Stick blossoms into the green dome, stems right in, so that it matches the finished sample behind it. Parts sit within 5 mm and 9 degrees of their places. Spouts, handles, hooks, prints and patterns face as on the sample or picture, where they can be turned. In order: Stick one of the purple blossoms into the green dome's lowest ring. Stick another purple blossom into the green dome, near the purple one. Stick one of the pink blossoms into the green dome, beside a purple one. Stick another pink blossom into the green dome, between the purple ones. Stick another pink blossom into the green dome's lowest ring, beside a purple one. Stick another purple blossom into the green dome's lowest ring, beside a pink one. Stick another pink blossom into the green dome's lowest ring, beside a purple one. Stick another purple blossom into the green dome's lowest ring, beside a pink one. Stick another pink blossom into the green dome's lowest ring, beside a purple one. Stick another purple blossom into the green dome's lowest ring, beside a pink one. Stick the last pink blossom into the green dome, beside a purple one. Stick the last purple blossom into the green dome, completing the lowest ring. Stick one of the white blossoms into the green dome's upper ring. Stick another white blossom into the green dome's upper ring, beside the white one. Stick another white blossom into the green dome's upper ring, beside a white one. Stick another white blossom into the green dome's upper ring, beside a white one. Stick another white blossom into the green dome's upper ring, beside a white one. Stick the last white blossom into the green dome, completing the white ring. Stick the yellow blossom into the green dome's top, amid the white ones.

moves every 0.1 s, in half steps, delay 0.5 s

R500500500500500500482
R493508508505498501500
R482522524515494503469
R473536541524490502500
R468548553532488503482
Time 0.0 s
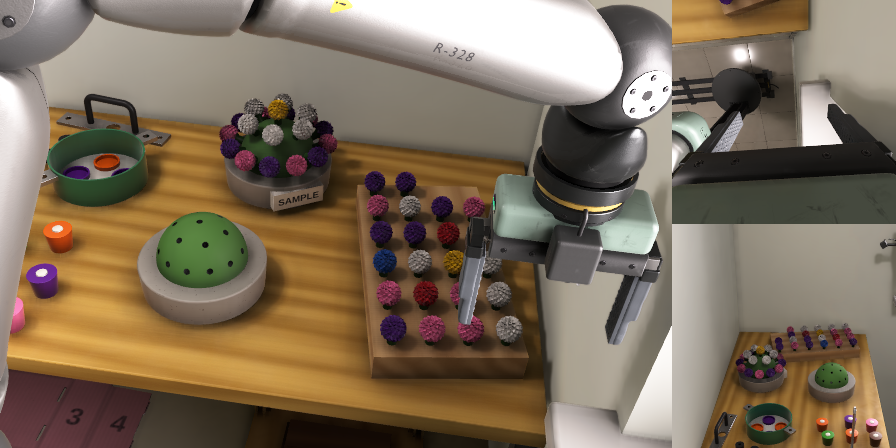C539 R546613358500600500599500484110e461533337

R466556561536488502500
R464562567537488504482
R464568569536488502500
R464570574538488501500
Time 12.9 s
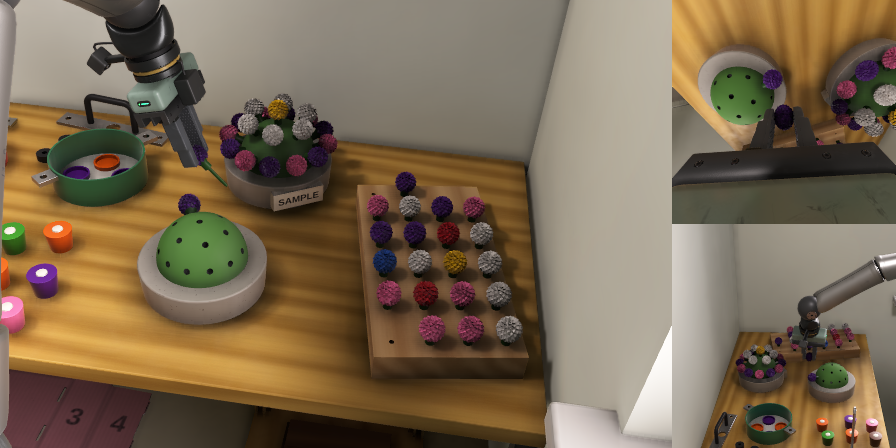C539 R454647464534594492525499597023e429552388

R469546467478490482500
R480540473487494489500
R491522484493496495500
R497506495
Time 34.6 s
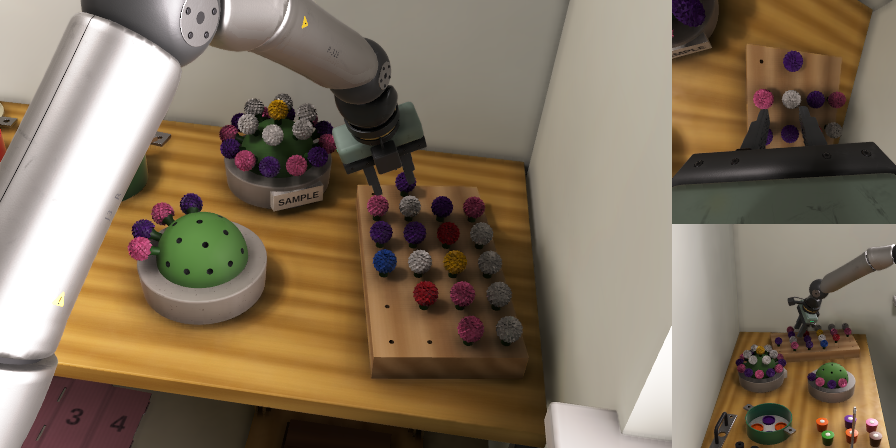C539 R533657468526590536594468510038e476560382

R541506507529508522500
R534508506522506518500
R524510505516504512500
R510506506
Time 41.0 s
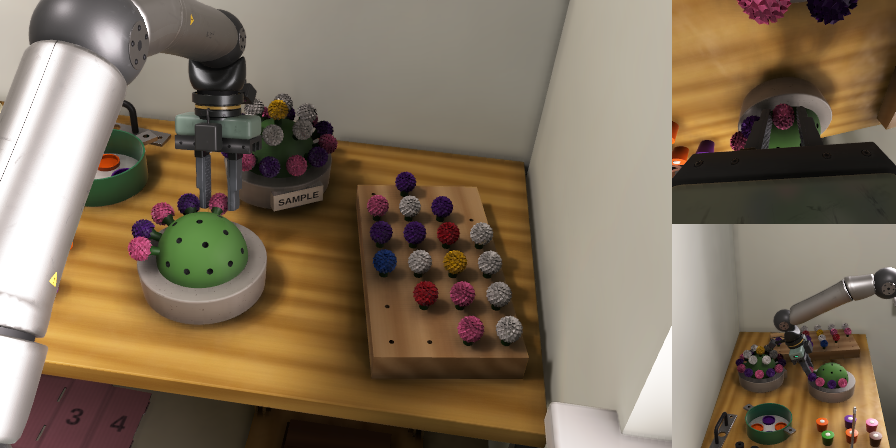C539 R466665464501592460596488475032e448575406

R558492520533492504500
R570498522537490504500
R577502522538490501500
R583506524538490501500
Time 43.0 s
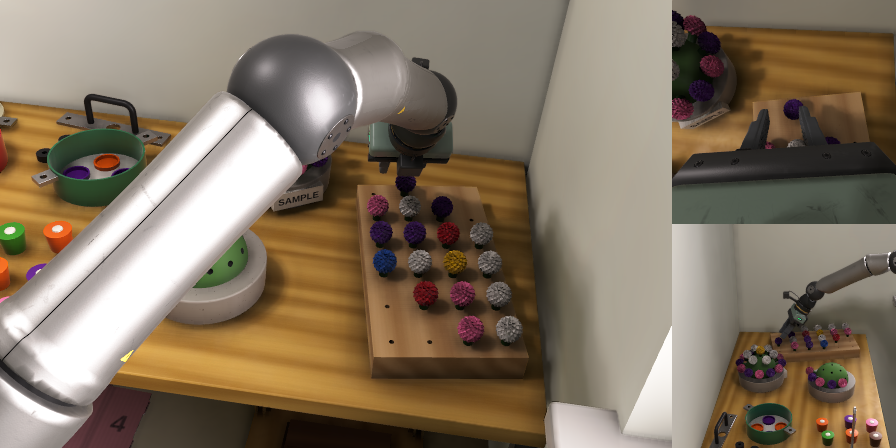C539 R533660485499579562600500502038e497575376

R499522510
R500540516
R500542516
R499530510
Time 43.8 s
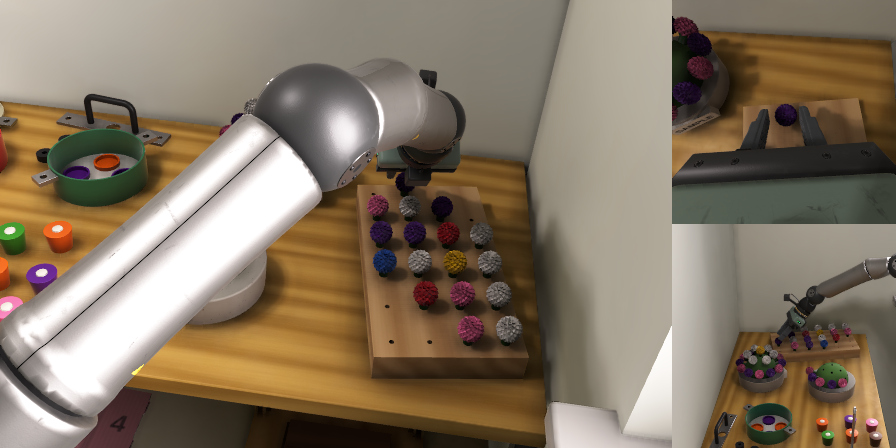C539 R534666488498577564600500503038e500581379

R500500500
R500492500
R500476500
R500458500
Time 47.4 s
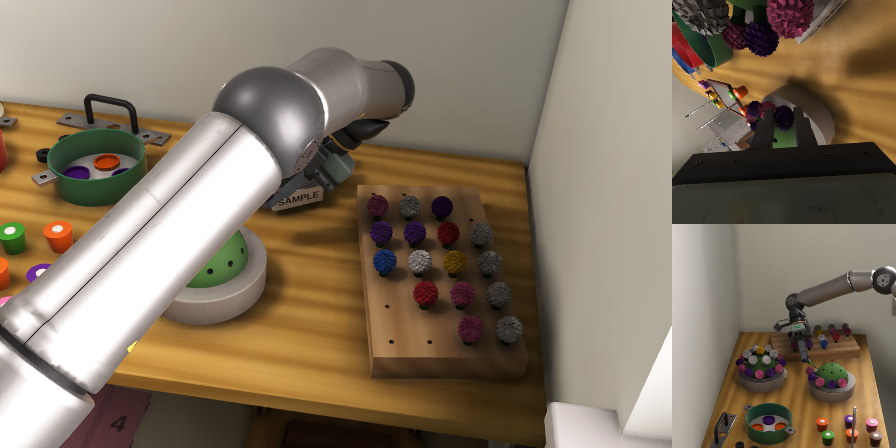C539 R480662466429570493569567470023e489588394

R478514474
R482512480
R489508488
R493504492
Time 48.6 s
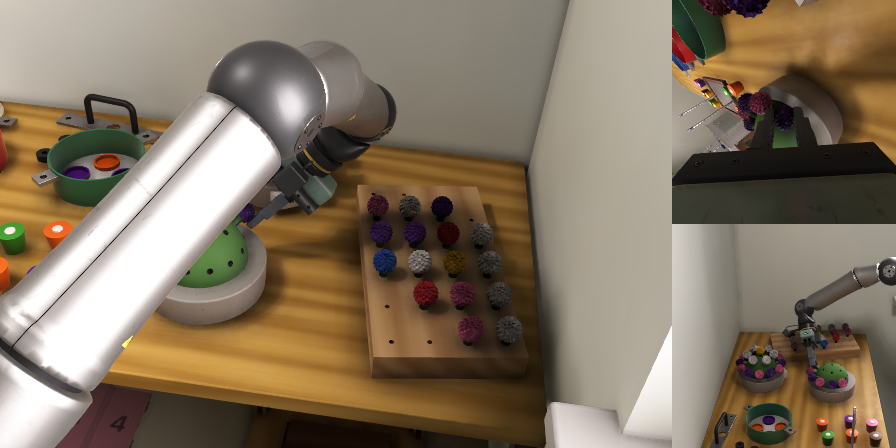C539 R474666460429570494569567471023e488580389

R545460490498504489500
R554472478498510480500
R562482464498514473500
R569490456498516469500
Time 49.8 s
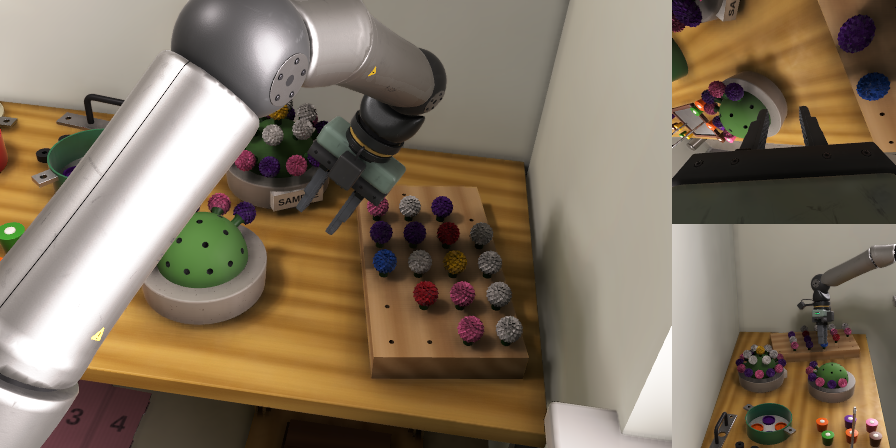C539 R505656443460592503580537453038e484560375

R576506440507522468500
R572508445508522470500
R564506451510520469500
R556506456511520471500
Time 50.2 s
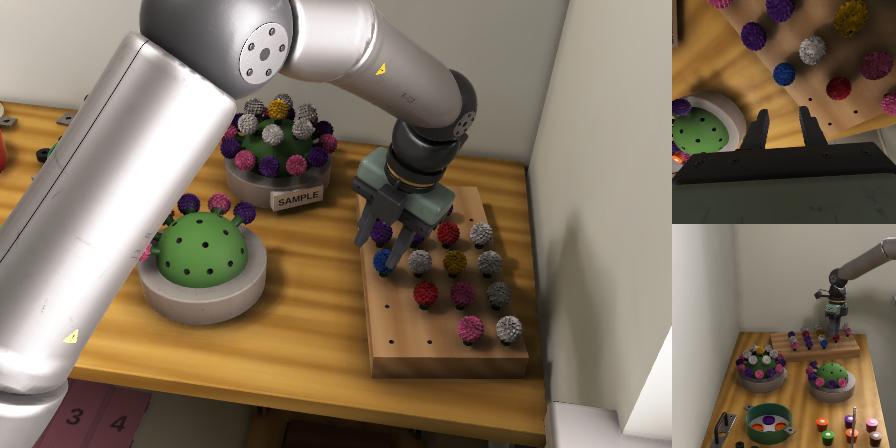C539 R524658428485598510579518441038e481552366

R544504468511518475500
R533504477510514481500
R517500486505508488500
hold
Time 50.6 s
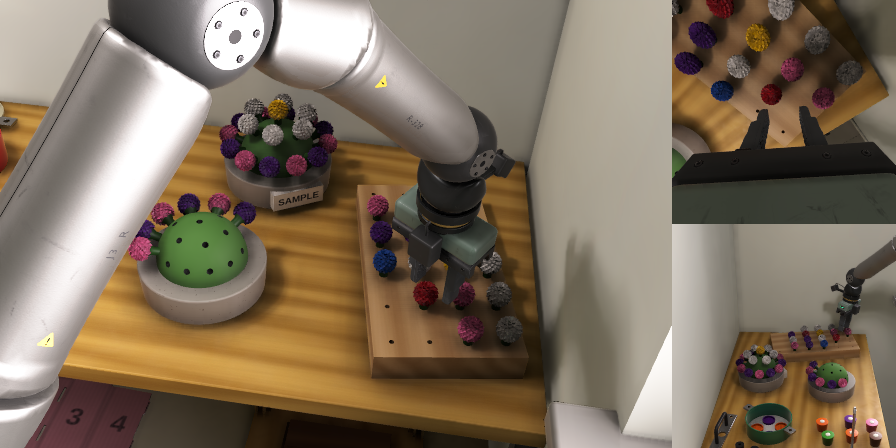C539 R541660416510598517571505430038e479548361

hold
hold
R502524503
R506546506
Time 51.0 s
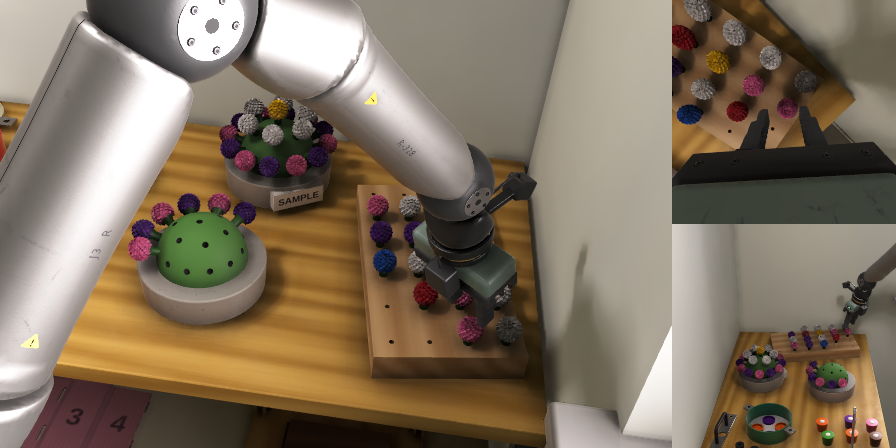C539 R548660410526594522563500423038e477545359

R507546505
R504532502
R502518503
R501508502500500500482
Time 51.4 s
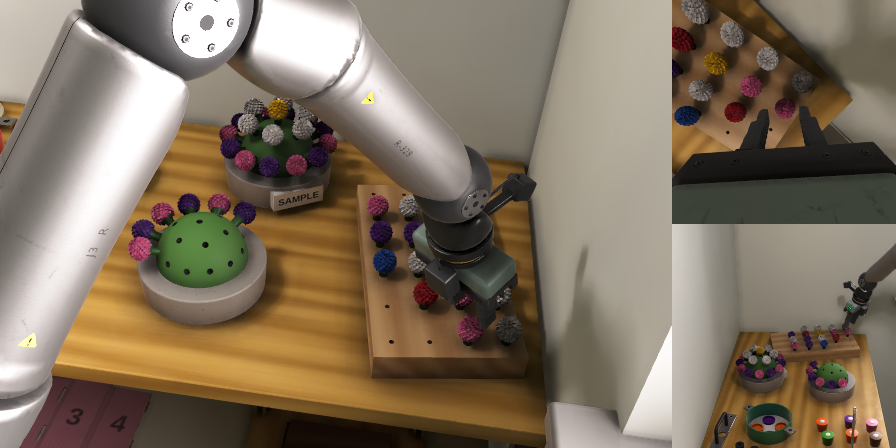C539 R548662410526594521563500423038e477546360

R500504500
hold
R500500500
R500492500
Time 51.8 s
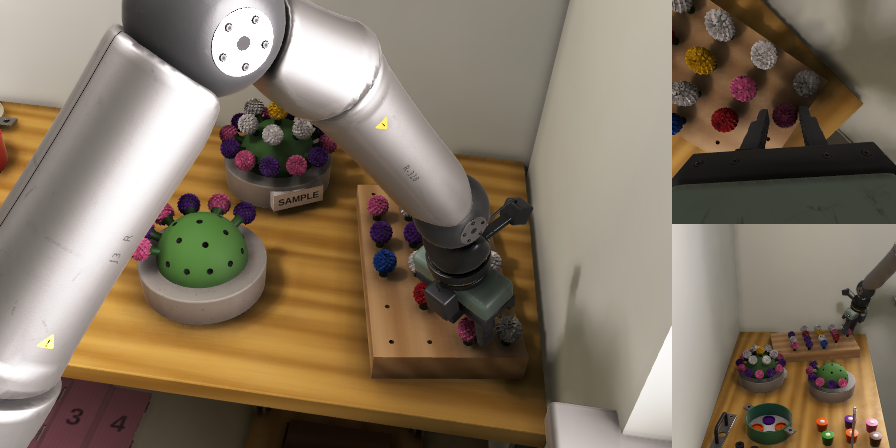C539 R549670411526594521563500423038e482550362

R500476500
R500458500500500500496
R500446500
R498442501
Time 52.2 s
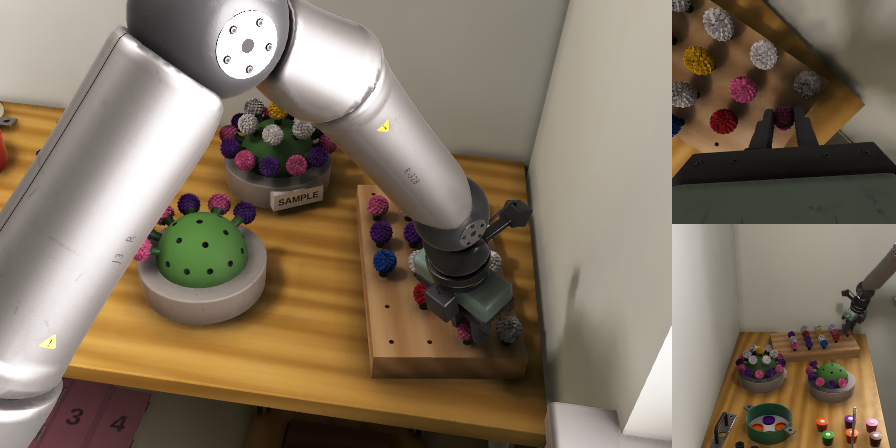C539 R549670411526594521563500423024e482550362

R486452508498502508500
R473468518494504517500
R460482527490504527500
R448488534488506535500
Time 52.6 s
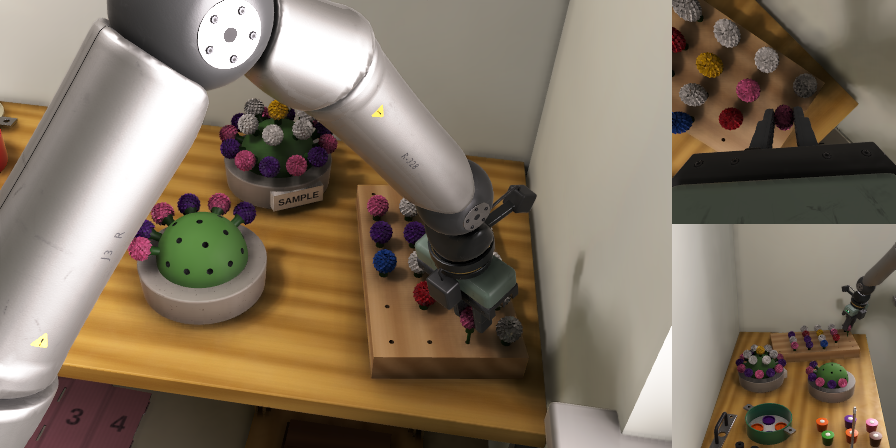C539 R549662411526594521563500423024e478547360

R440496539487506537500
R434502545486506536500
R428506551485506534500
R424508553485506534500
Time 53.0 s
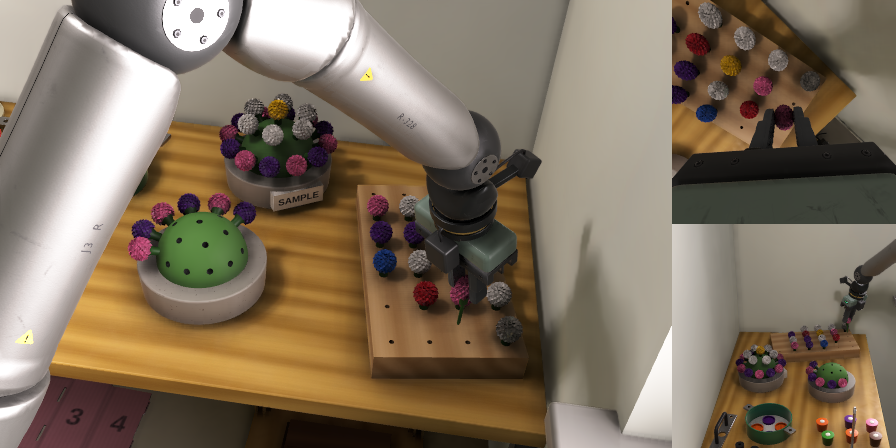C539 R543654415515597517561504421024e475545360

R422512557486506536500
R421514559486506536500
R423514558483506535500
R422514557483506535500
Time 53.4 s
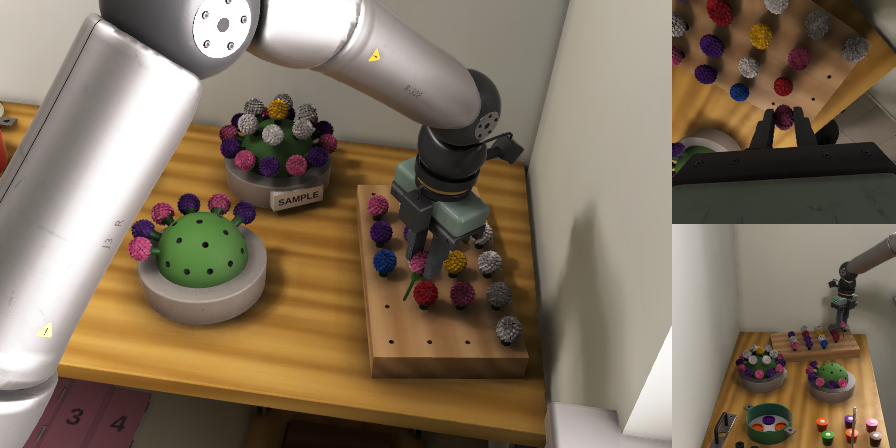C539 R529654425489599506555511417024e477551368

R427516554483506535500
R432516551482506533500
R439516547482506533500
R445514541484506532500
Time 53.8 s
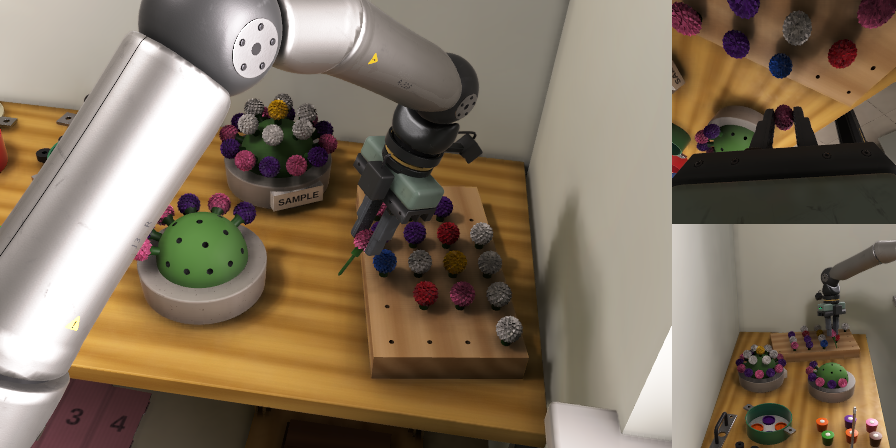C539 R512656437463593495548515413024e481561379

R458512531486504529500
R469510522489502520500
R482506513493502511500
R493502504
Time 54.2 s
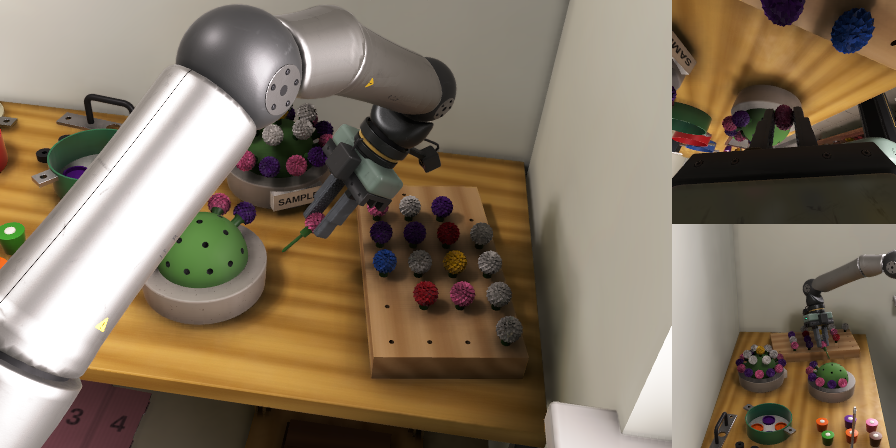C539 R496660449440579486540514409024e484576390

hold
hold
R493504500
R485508497
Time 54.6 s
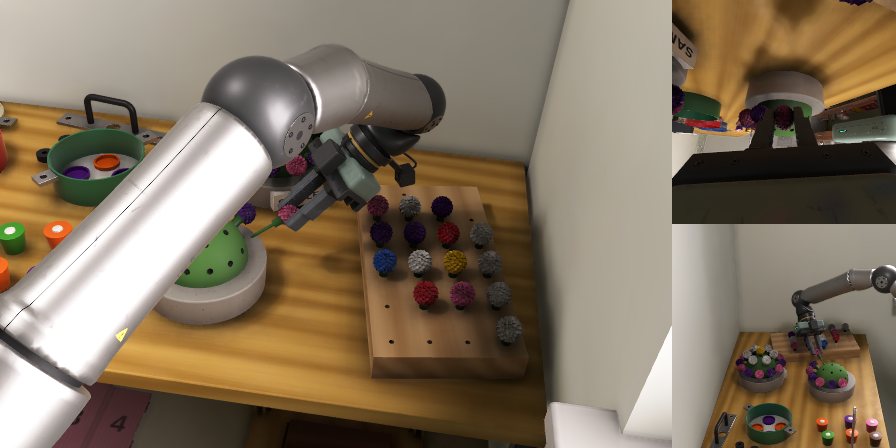C539 R489662454428567481536511407024e486587395

R478510494
R474510492
R469512490
R465516488
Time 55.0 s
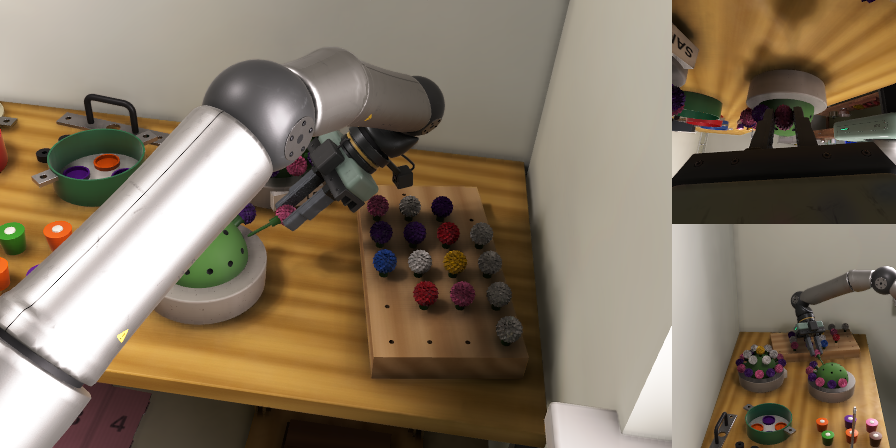C539 R489662454428567481536512407024e486587395

R468514488
R473510490
R481508495
R489506497
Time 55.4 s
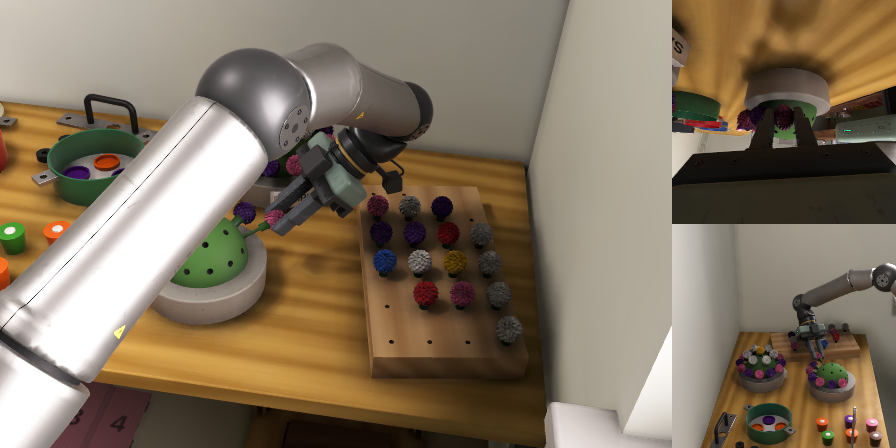C539 R484664453428567481535512407024e484583395

hold
hold
R495504499501500502510
R497502499501500502507
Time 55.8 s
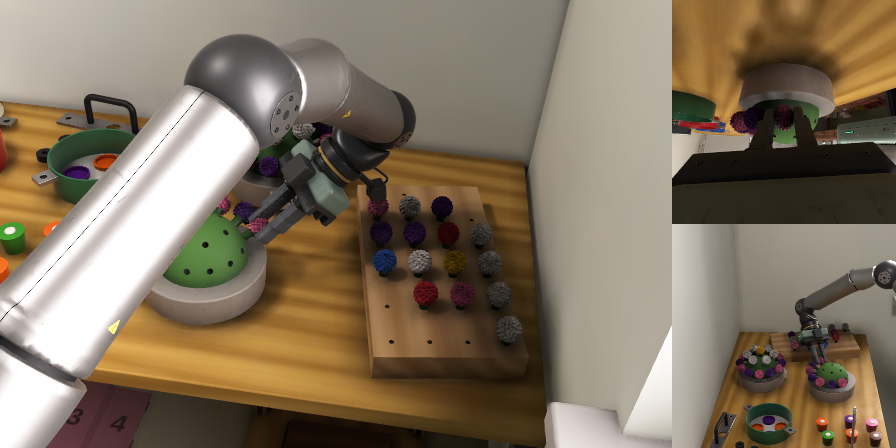C539 R480666451428567481535512407023e483581394

R500498500
R505490504
R519474505
R533460509499500498507
R546462513499500491500
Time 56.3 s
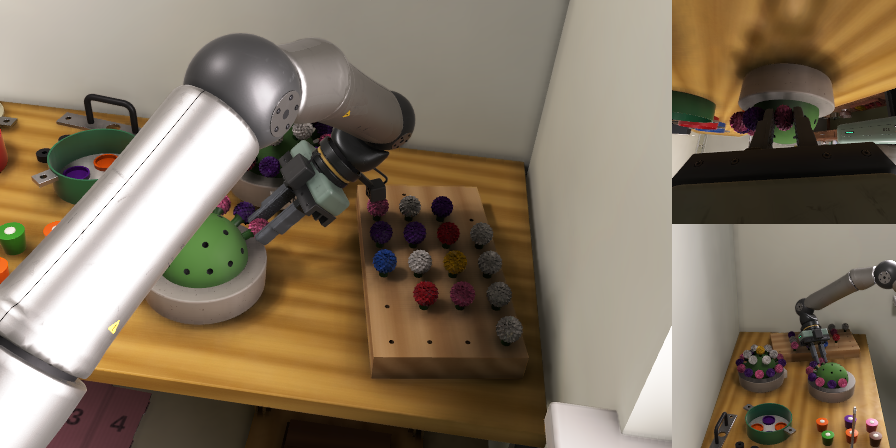C539 R480666451428567481535512407033e483581394

R554474517502502480500
R560486521504504470500
R566492522502506464500
R571498524504506463500
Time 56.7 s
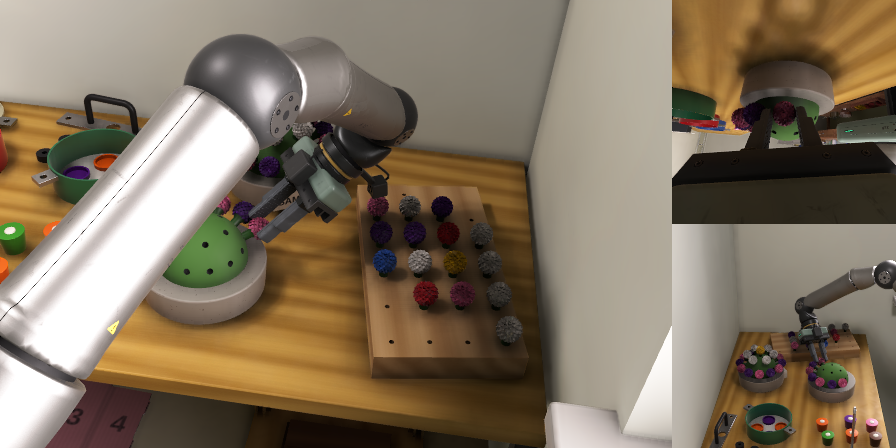C539 R482662452428567481535512407033e484581394

R574502524506506462500
R577506525506508462500
R578506527506508462500
R578508527506506462500
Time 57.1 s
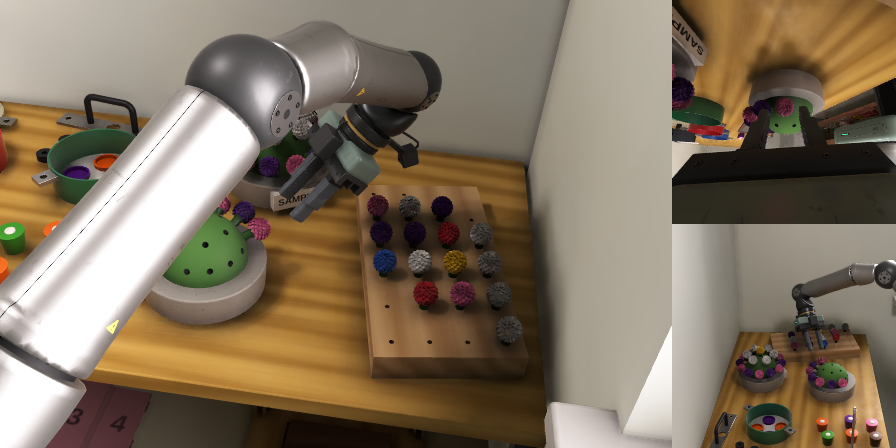C539 R495657456440579484535507407038e482581394

R575510526506508462500
R574510524506508462500
R571508524509508463500
R567508524509506463500
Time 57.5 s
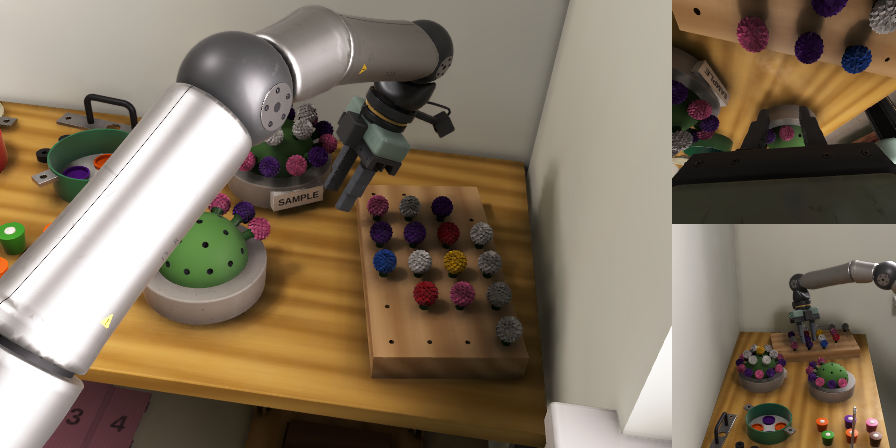C539 R512657461464593490531501405038e481582396

R563506521509508463500
R555506519510508462500
R546504515511506464500
R535502512510506469500
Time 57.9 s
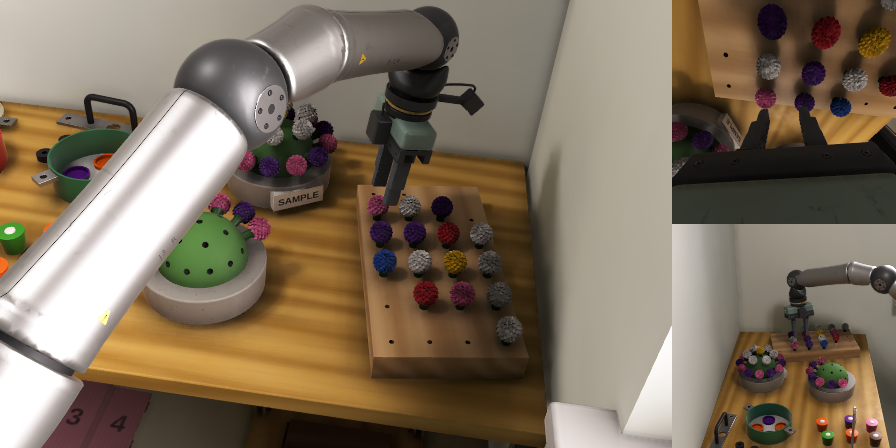C539 R528659467491600495525497403038e479584399

R526502508507506475500
R514500504504502486500
hold
hold
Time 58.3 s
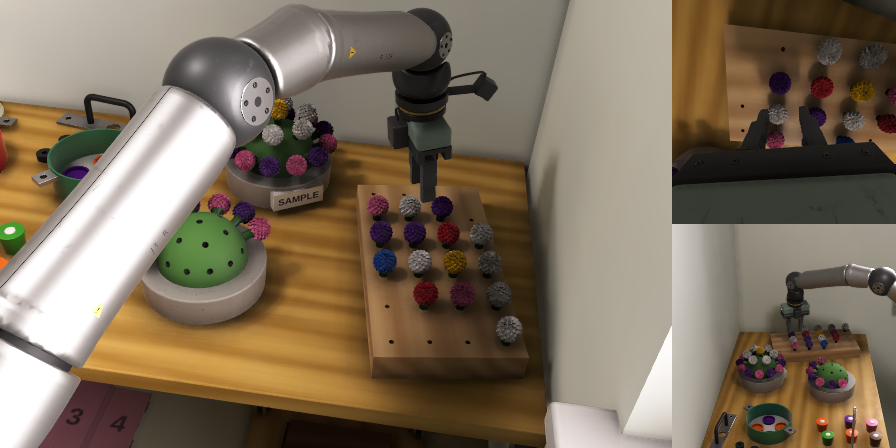C539 R541660471519598502519498402038e475583401

R500502500
R500506500
R504524500
R507542500
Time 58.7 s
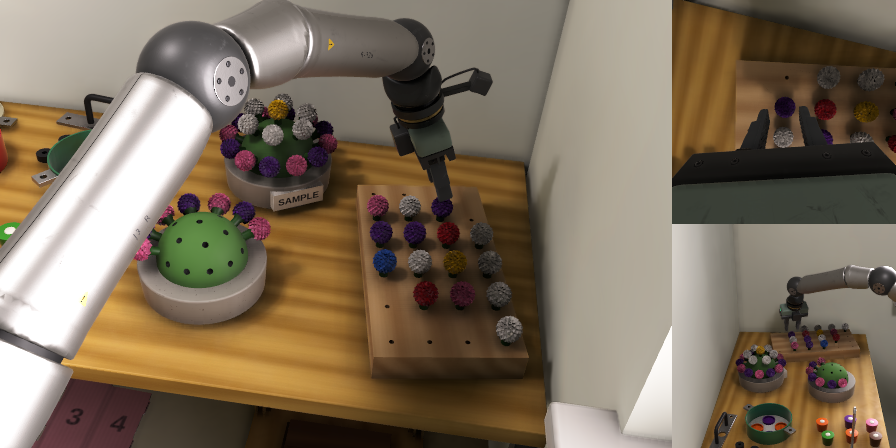C539 R546660473533594505516500401038e471582402

R508544502
R505532501
R503518501
R502508499502500499483
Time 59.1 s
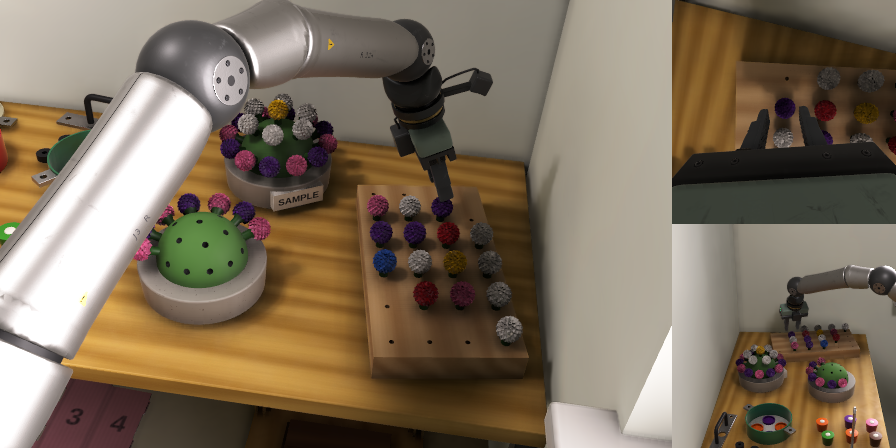C539 R546661473533594505516500401038e472583402

R500506500
hold
R500500500
R500492500
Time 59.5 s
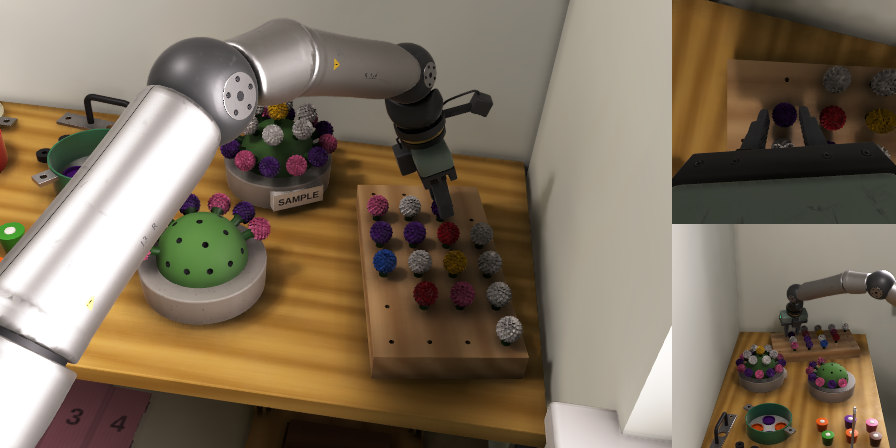C539 R548669473533594505516500401038e473587403

R500476500
R500458500
R500446500500500500496
R499440498498502501500
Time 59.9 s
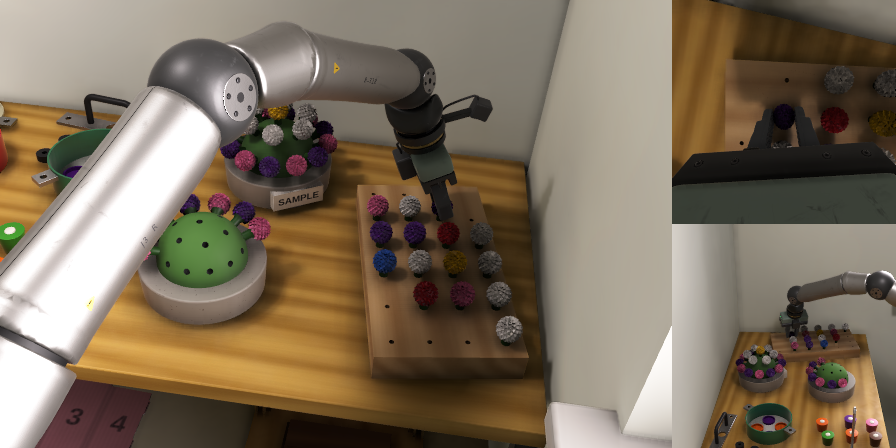C539 R548670473534594506516500401025e473587403

R492442486501502509500
R484448472504502519500
R473458460505504529500
R461470460507506535500
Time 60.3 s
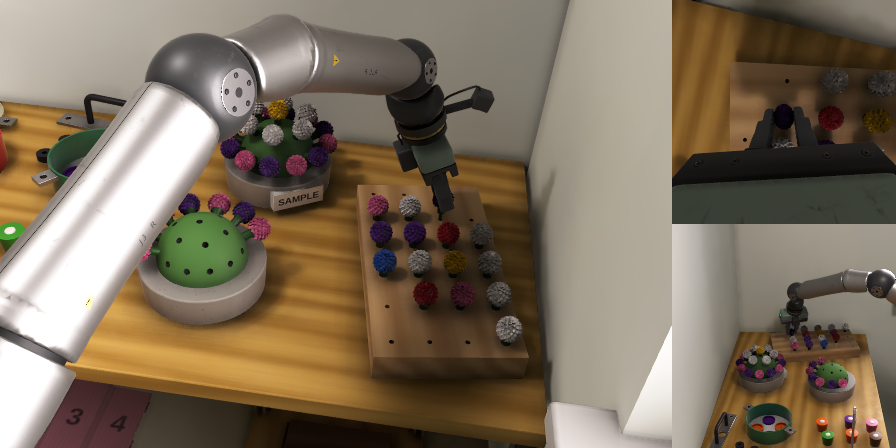C539 R548664473534594506516500401024e472583402

R448480458506508538500
R437488455504506539500
R430498455504506539500
R425506453504506539500
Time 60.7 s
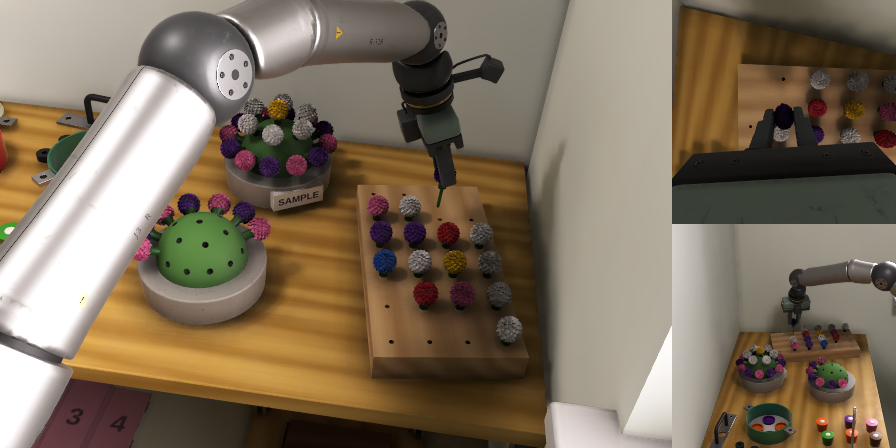C539 R545652469525597507515504401024e474575396

R421516451504506539500
R419524452504506539500
R421528455501506538500e517484465
R421530458501506538500
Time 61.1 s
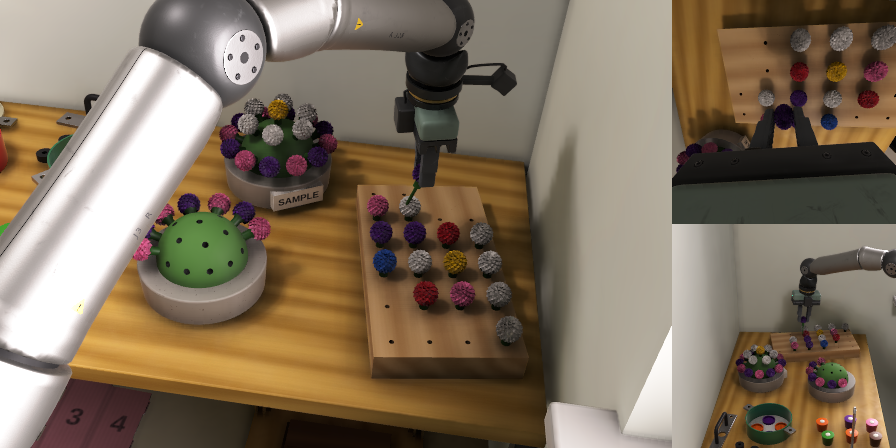C539 R533648459497599511508511401024e476565387

R424532461502506540500
R429532465502506540500
R437530474500504539500
R443524482500504537500
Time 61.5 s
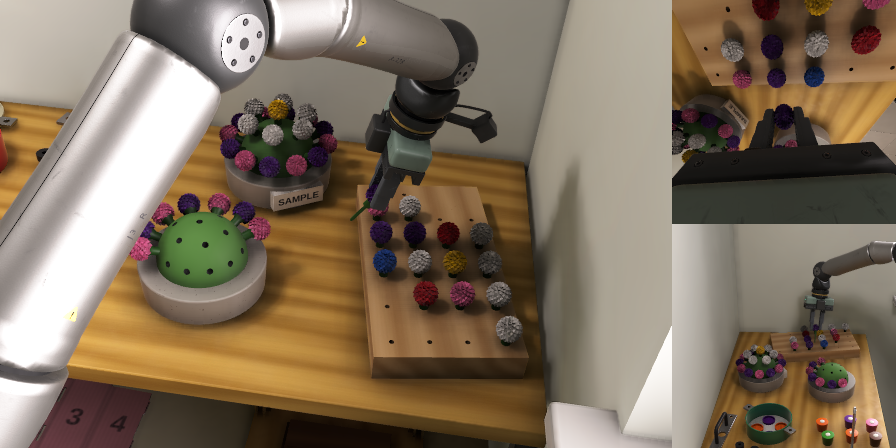C539 R516651449470594515499515401024e478559378

R453520490500504532500
R466514497501502525500
R482508501499502514500
hold
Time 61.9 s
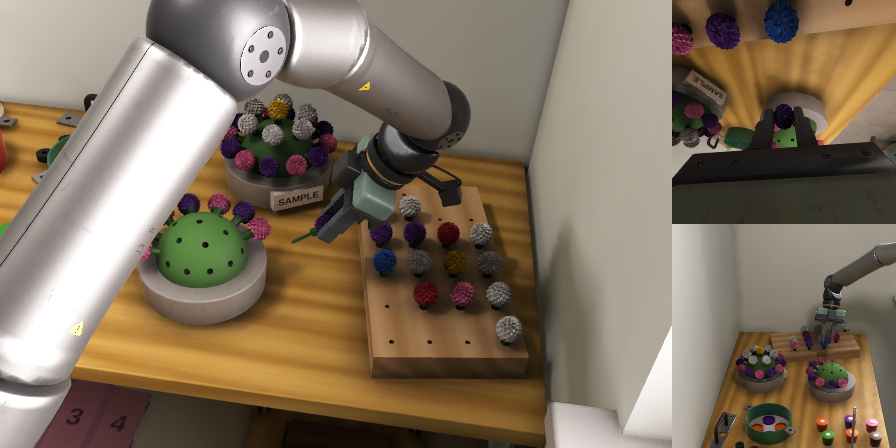C539 R500658441444581518490515402024e484560375

R500500500500500500500
hold
R498500501
R492502502
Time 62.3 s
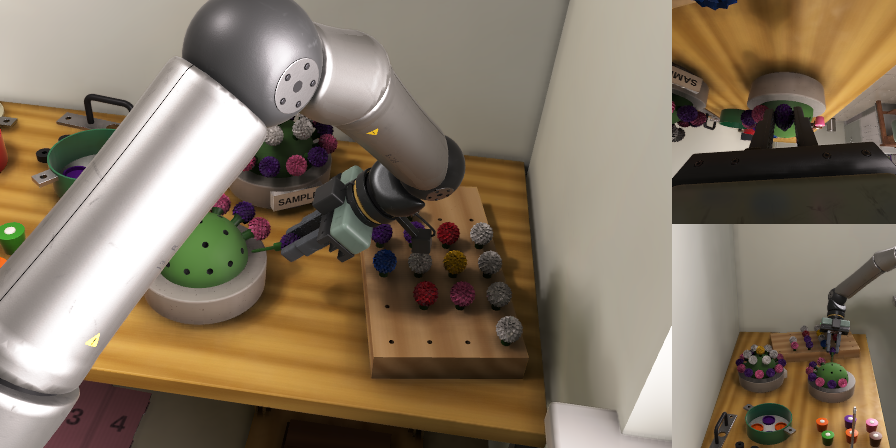C539 R490662439428567519485512402024e488564375

R484506505
R478510506
R472512504
R467514507
R461514509
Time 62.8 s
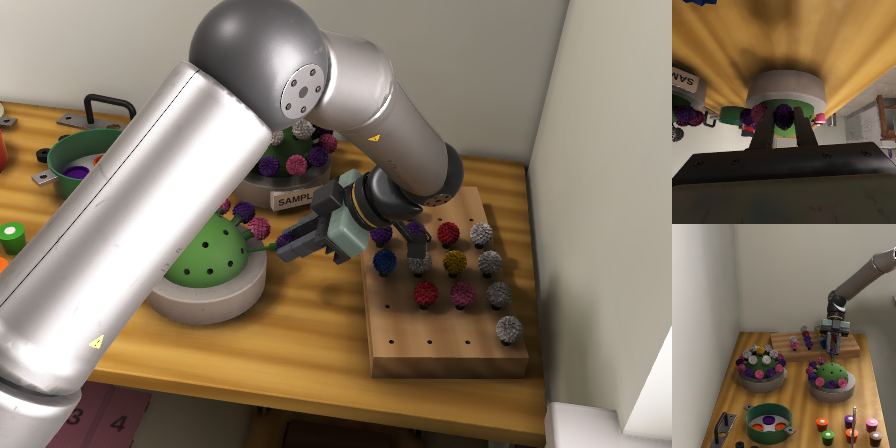C539 R489662439428567519485512402024e488564375

R465512507
R471510505
R480506505
hold
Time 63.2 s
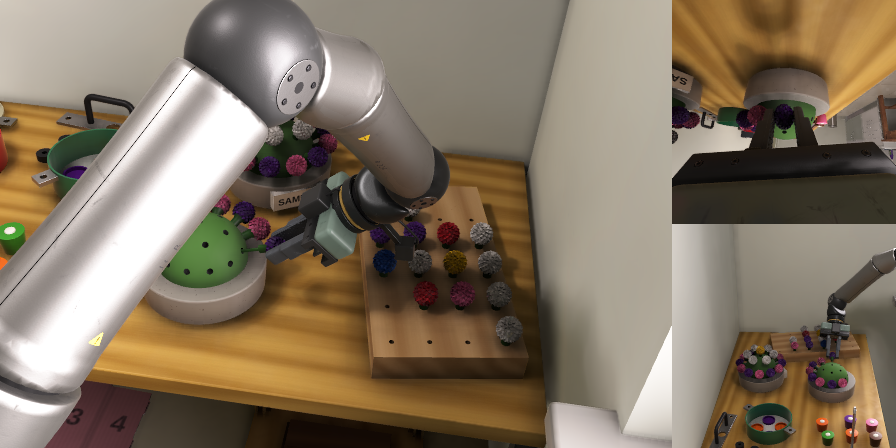C539 R485664440428567520484512402024e487564376

hold
R494502501500498500510
R498500501500498500507
R503496501501500502500
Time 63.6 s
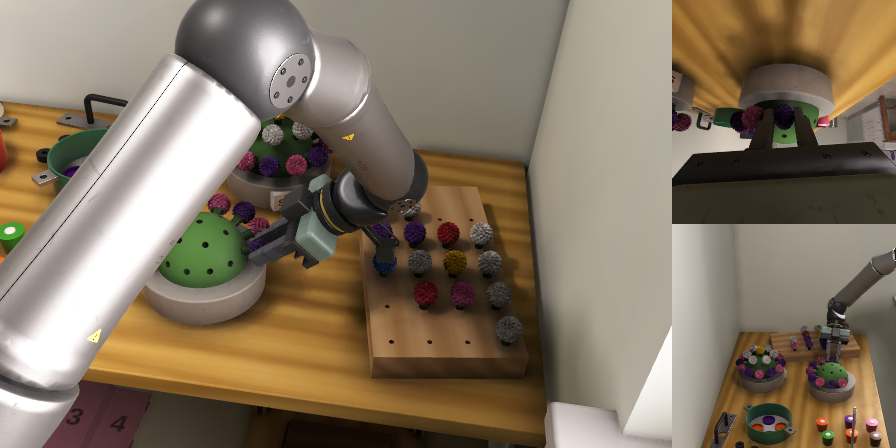C539 R481666441428567520484512402024e485563377

R507490500
R518474495
R532460491499500498507
R546462487495502491500
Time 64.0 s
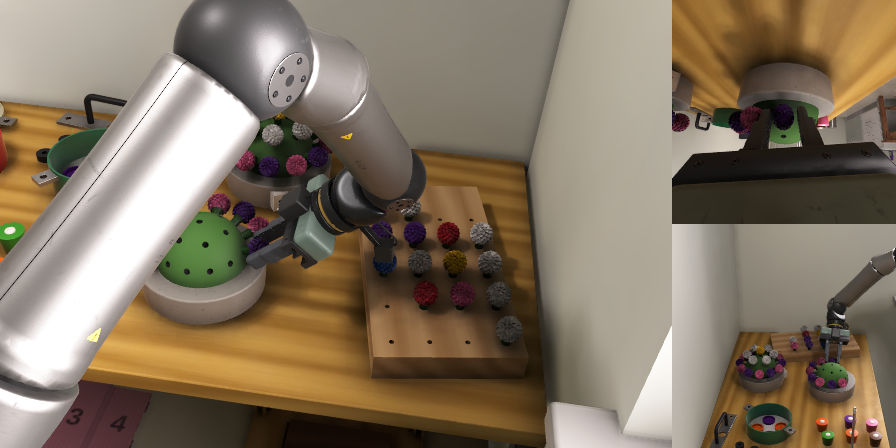C539 R480666441428567519485512402032e485563377

R553474488492504482500
R562484487489504472500
R567494484486504467500
R572500484485506465500
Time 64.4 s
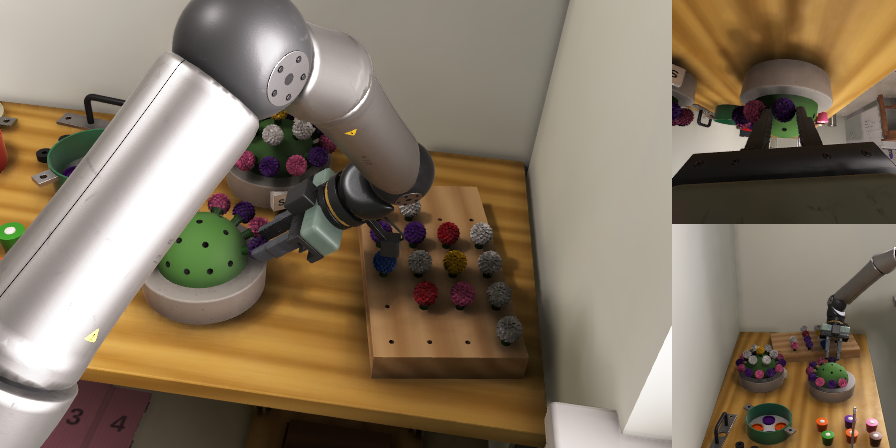C539 R484660440428567519485512402038e485561375

R576502484485508465500
R576504484485506465500
R579506485486506464500
R579508485486508464500
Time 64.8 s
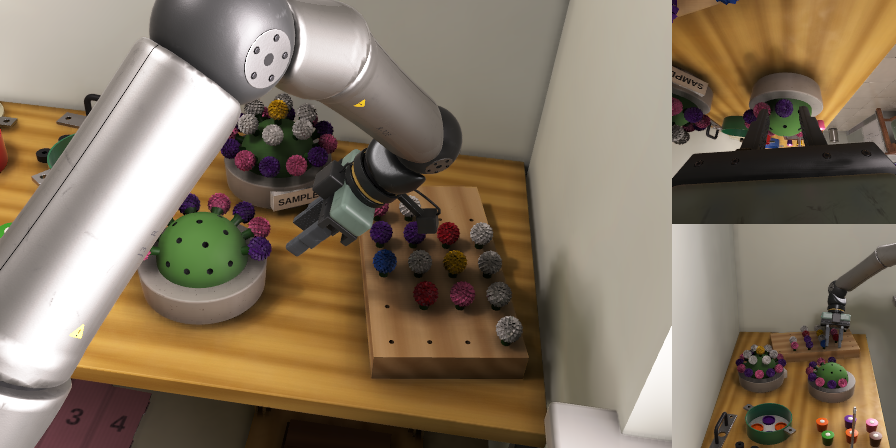C539 R497657437443581515484507402038e481557374

R578508483486508464500
R574508485488506463500
R571508487488506463500
R566508487488508463500
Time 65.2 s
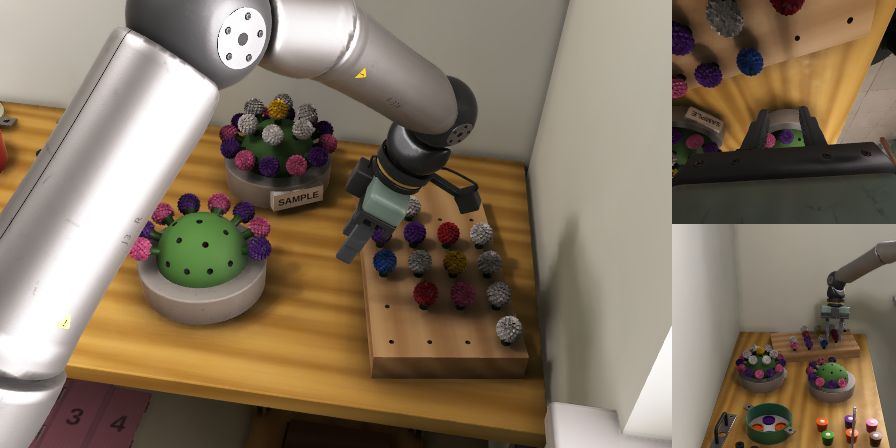C539 R515657433467594507479500402038e477556376

R562508487491508464500
R553506488491508464500
R547504489491508464500
R535502493491506468500
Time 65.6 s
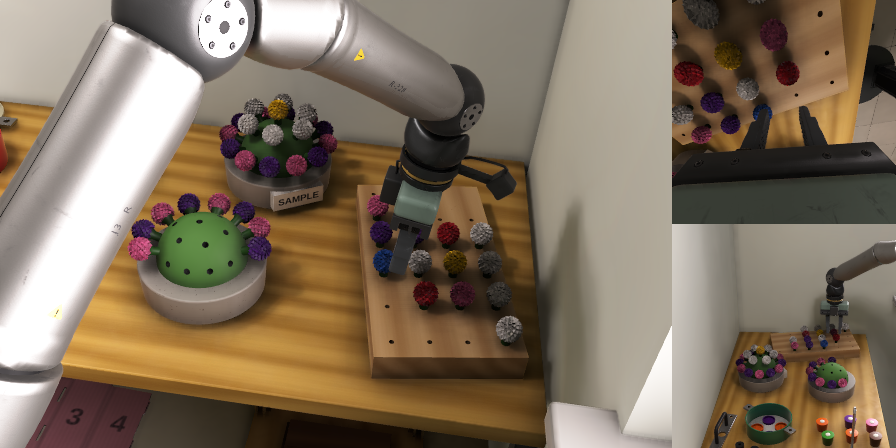C539 R531659430494600499473498404038e474557380

R527502494493504476500
R514502496496502486500
hold
hold
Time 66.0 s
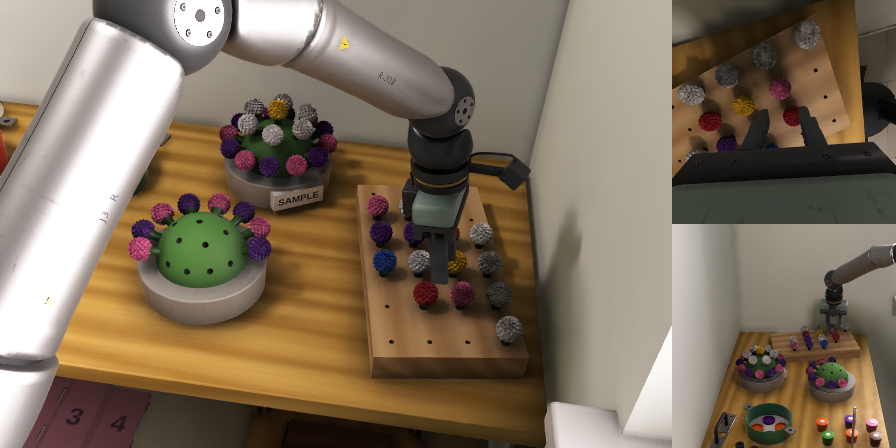C539 R544660427521597491467499406038e468559385

hold
R503522498
R507544496
R508546498
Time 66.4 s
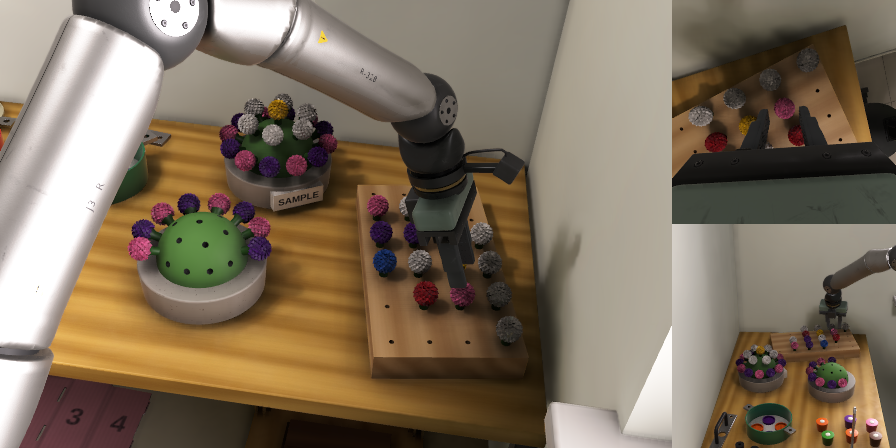C539 R547661427532594488465500407038e465560389

R503532498
R502518499
R502510499500500500483
R502504499
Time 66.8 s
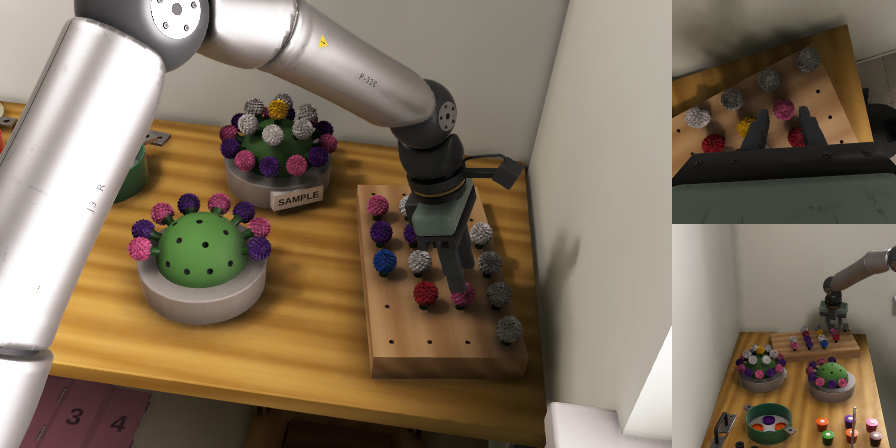C539 R548665426532594488465500406038e466562390

hold
R500500500
R500492500
R500476500
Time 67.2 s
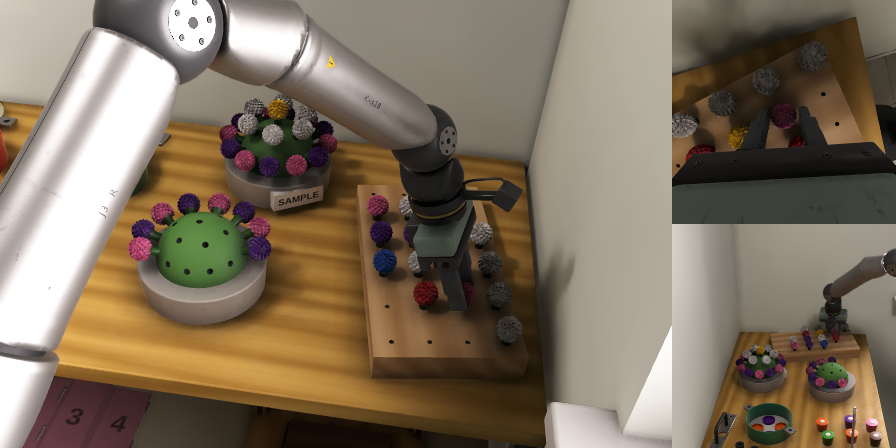C539 R549670426532594488465500406030e467565392

R500458500500500500495
R500446500
R499440503501502502500
R494440506507502508500
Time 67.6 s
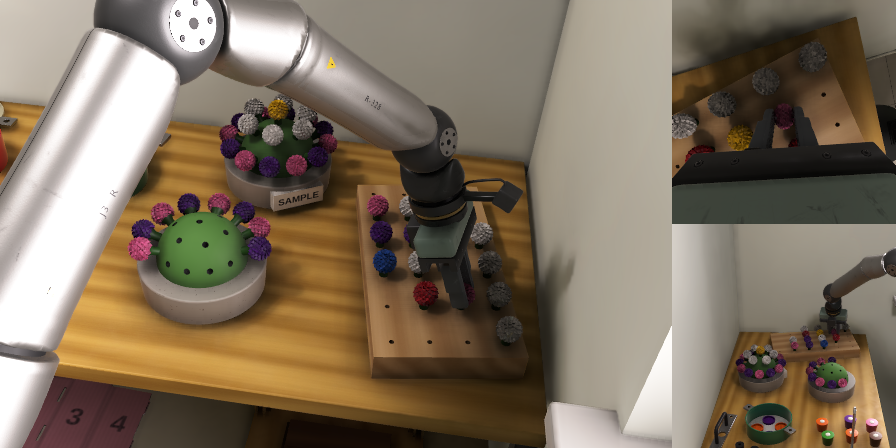C539 R549670426532594488465500406024e467564391

R486444508512502514500
R474456510519504521500
R462468510522506526500
R449482504524506530500
